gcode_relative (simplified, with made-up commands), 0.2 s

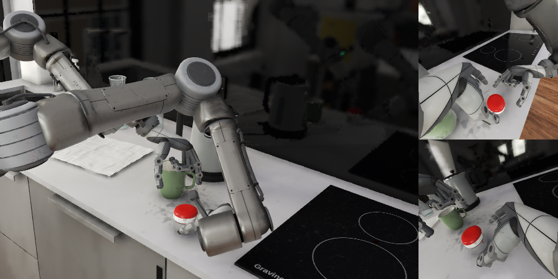R 419 -445 54, 32 76 -57, 92 -39 0, 62, tips 10 -2 134, 16 104 136, 7 47 80, -11 43 71. L 448 -372 129, -35 -32 -88, -67 74 0, 55, tips 11 -2 134, 16 -100 135, 7 -47 80, -11 -43 71. Camera -430 -835 661, 84 37 -39, 42 -91 5

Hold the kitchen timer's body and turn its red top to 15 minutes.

T1 G91 G1 X-8.4 Y-20.1 Z21.7
T2 G91 G1 X-5.1 Y10.5 Z28.1
